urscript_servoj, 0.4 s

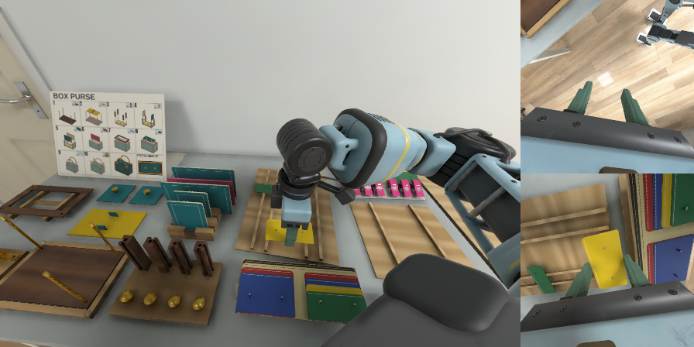R joints 113 56 -76 129 91 -99 18, 406 -232 101, 1 0 -100, -81 58 -1, 55. L joints 126 79 -67 129 -71 110 -26, 355 359 212, 0 0 -100, -98 -18 0, 52. Torso joints 353. Base. Camera 207 -43 466, 68 -39 -62, -50 -87 0
servoj([1.9702, 0.9759, -1.3230, 2.2449, 1.5828, -1.7231, 0.3112]) # right
rq_move(127) # right
servoj([2.1935, 1.3731, -1.1730, 2.2483, -1.2376, 1.9255, -0.4457]) # left
rq_move(136) # left
set_torso([0.353])
set_base([0.000, 0.000, 0.0000])

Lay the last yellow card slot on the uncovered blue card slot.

servoj([2.0039, 0.7551, -1.3625, 2.3951, 1.6112, -1.7248, 0.6696]) # right
rq_move(133) # right
servoj([2.1962, 1.3724, -1.1710, 2.2476, -1.2353, 1.9275, -0.4448]) # left
set_torso([0.352])
set_base([0.000, 0.000, -0.0001])
